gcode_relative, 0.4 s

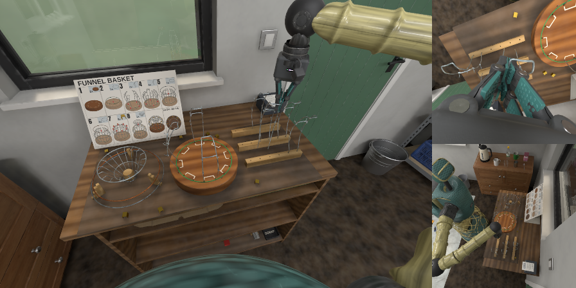R 607 -301 1138, -2 1 -100, 50 87 0, 1. Base. Head -9 44. Camera 131 -14 1459, 71 -11 -70, -16 -99 0

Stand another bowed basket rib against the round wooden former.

G91 G1 X-1.6 Y65.2 Z0.0 A-0.4 B-0.4 C-28.3 S0.0
